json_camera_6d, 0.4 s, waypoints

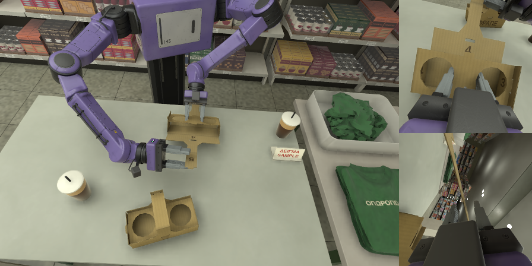R -43 81 688, 99 11 -8, 7 -93 -37, 40. L -22 -51 900, -7 100 -4, -100 -7 -3, 52. Base. Camera 767, 7 -58 -81
{"right": {"position": [-0.043, 0.081, 0.688], "rotation": [0.118, -0.363, 0.924, 0.072, -0.925, -0.373], "gripper": 0.040}, "left": {"position": [-0.022, -0.051, 0.900], "rotation": [0.034, -0.042, -0.999, -0.997, -0.068, -0.031], "gripper": 0.052}, "base": [0.000, 0.000, 0.000]}

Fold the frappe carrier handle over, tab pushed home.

{"right": {"position": [-0.026, 0.082, 0.688], "rotation": [0.119, -0.363, 0.924, 0.074, -0.925, -0.373], "gripper": 0.040}, "left": {"position": [-0.022, -0.050, 0.900], "rotation": [0.039, -0.044, -0.998, -0.997, -0.071, -0.036], "gripper": 0.042}, "base": [0.000, 0.000, 0.000]}
